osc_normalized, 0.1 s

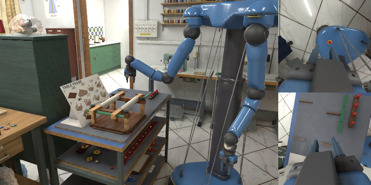R 289 -656 982, -30 -39 -87, -77 64 -2, 45. L 175 213 567, 0 0 -100, 0 -100 0, 38. Base. Camera 1280 782 1436, -57 -76 -30, -80 60 0

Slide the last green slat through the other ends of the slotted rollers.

[-0.166, -0.034, -0.038, -0.009, 0.023, -0.087, 0.04, 0.000, 0.000, 0.000, 0.000, 0.000, 0.000, 0.20, 0.000, 0.000, 0.000]
